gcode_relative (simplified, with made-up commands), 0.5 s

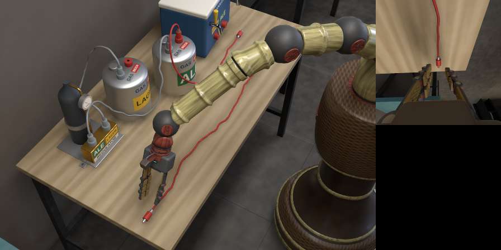R 687 592 99, 10 40 -91, -97 24 0, 39. Base. Camera 314 1349 1460, 19 -61 -77, -96 -29 -1

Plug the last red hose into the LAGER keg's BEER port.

G91 G1 X0.6 Y5.5 Z-15.3 A0.4 B-0.2 C0.0 S39.0
